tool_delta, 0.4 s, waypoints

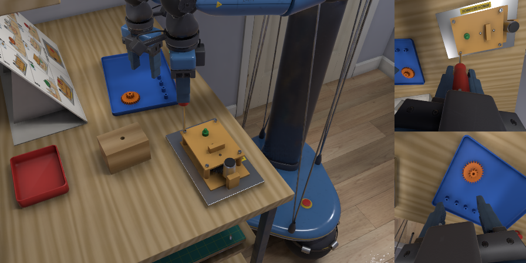R -140 615 841, 0 100 0, -84 0 55, 60. L -31 537 646, -1 100 0, 7 0 -100, 27. Base. Camera 723, 0 72 70, 100 0 0

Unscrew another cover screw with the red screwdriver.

R500500500 L501499497500501597474 B500500500
